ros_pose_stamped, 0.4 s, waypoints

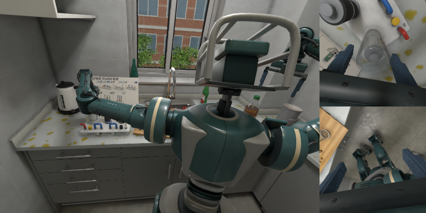R 281 -249 459, 0 0 -100, -48 -88 0, 110. L 308 723 170, 0 0 -100, -85 52 0, 72. Base. Camera -428 116 686, 85 17 -50, 24 -97 7
right_pose: {position: {x: 0.2808, y: -0.2492, z: 0.4595}, orientation: {x: -0.969, y: 0.247, z: -0.002, w: 0.002}}
right_gripper: {position: 0.1100}
left_pose: {position: {x: 0.3080, y: 0.7229, z: 0.1705}, orientation: {x: -0.488, y: 0.873, z: 0.001, w: 0.001}}
left_gripper: {position: 0.0718}
base: {forward: 0.0000, left: 0.0000, turn_left: 0.000}

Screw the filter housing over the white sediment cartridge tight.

right_pose: {position: {x: 0.2809, y: -0.2489, z: 0.4595}, orientation: {x: -0.969, y: 0.247, z: -0.002, w: 0.002}}
left_pose: {position: {x: 0.3075, y: 0.7235, z: 0.1704}, orientation: {x: -0.595, y: 0.804, z: 0.001, w: 0.001}}
base: {forward: 0.0000, left: 0.0001, turn_left: 0.000}
